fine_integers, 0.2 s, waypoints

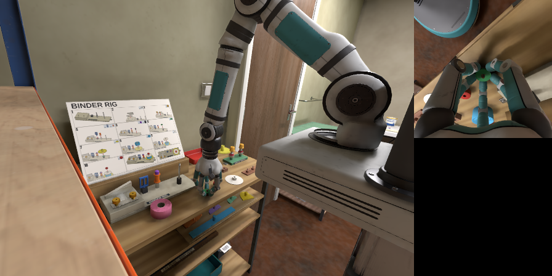R 428 89 19, 0 -1 -100, 100 -5 0, 29, tips 0 -22 147, 21 -7 147, 13 18 147, -13 18 147, -21 -6 147. Base. Camera -32 563 458, 68 -66 -31, -68 -73 7
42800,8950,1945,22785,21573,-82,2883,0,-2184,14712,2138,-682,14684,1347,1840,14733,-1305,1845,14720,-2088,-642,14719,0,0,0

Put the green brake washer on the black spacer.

42818,8956,1945,22786,21572,-79,1383,0,-2052,14676,1724,-525,14663,1148,1593,14534,-1157,1548,14571,-1841,-594,14517,0,4,0
